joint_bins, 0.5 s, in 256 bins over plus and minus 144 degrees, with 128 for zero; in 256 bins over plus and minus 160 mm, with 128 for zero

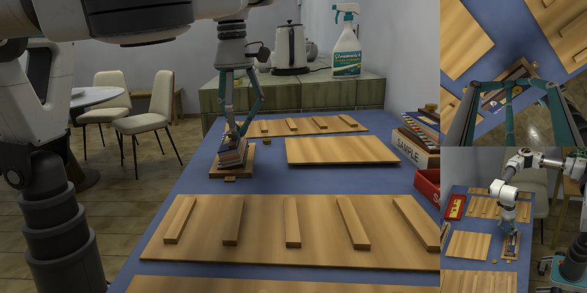R joints 97 10 -85 93 -90 95 55, 456 119 882, 0 0 -100, -88 -47 0, 7, tips 0 -5 195, 10 7 197, -11 -7 195. Torso joints 254. Camera 606 -539 1084, -27 91 -32, 96 26 -8

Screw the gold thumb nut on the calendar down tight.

128 128 128 128 128 128 128 63 128 113 131 140 132 130 119 143 131 128
